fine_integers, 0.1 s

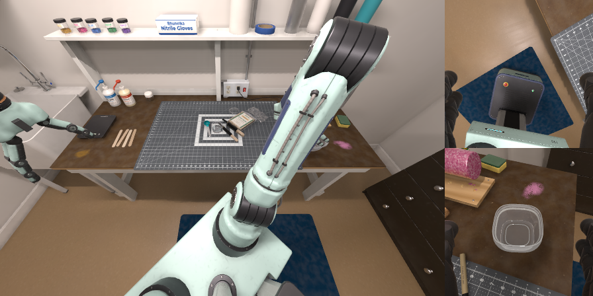R 82 -787 946, -39 -70 -60, -87 50 -1, 152, tips 0 -92 177, 15 90 178, -15 91 178. L 590 113 1119, 0 0 -100, 31 -95 0, 152, tips 0 92 177, 15 -91 178, -15 -91 178. Camera 23 -54 1507, 43 -43 -79, -71 -70 0
8240,-78716,94578,11387,-19729,5852,15230,0,-9193,17674,1517,9030,17788,-1517,9109,17772,59012,11265,111863,31036,4867,-48,15230,0,9205,17655,1517,-9063,17800,-1517,-9063,17800

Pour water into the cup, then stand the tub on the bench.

8274,-78596,94838,11361,-19737,5818,15230,0,-9179,17686,1517,8995,17798,-1517,9099,17780,59013,11201,111871,31030,4865,-49,15230,0,9206,17655,1517,-9064,17799,-1517,-9064,17799
